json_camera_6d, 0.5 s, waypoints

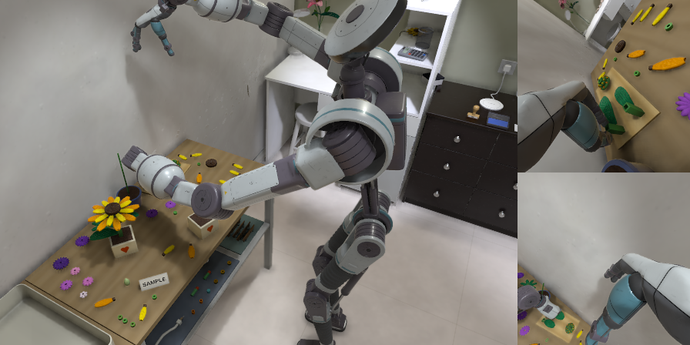R -393 -459 1539, 0 77 64, -95 -20 24, 119, tips 21 -14 152, 30 130 154, 6 130 155. L -498 24 1845, -37 60 71, -39 59 -71, 6, tips 21 -34 154, 25 -65 155, 9 -54 93. Base. Camera 1271, 0 -77 -64
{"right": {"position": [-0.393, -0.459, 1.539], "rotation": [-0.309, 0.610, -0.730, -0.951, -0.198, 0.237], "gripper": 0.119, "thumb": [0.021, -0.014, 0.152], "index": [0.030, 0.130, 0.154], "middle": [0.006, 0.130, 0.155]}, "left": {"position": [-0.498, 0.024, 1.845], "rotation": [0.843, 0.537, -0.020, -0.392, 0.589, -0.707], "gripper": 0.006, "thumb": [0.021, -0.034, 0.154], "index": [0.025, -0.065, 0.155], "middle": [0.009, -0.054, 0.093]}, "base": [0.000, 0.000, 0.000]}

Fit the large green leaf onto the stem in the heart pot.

{"right": {"position": [-0.393, -0.458, 1.540], "rotation": [-0.309, 0.610, -0.730, -0.951, -0.197, 0.238], "gripper": 0.119, "thumb": [0.021, -0.014, 0.152], "index": [0.030, 0.130, 0.154], "middle": [0.006, 0.130, 0.155]}, "left": {"position": [-0.498, 0.004, 1.827], "rotation": [0.844, 0.537, -0.020, -0.392, 0.589, -0.707], "gripper": 0.000, "thumb": [0.022, -0.040, 0.152], "index": [0.025, -0.064, 0.155], "middle": [0.009, -0.054, 0.089]}, "base": [0.000, 0.000, 0.000]}
